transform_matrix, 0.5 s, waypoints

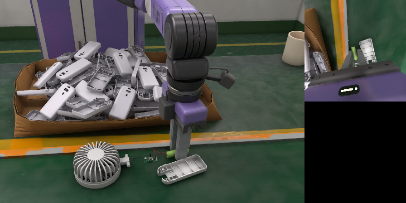R 548 513 19, 0 0 -100, 87 50 0, 19. Camera 1018 536 471, -81 -14 -57, -18 98 2
matrix: -0.499 0.867 -0.001 0.548 0.867 0.499 -0.005 0.513 -0.003 -0.003 -1.000 0.019; gripper: 0.019

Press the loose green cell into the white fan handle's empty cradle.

matrix: -0.499 0.867 0.001 0.544 0.867 0.499 -0.004 0.512 -0.004 -0.001 -1.000 0.027
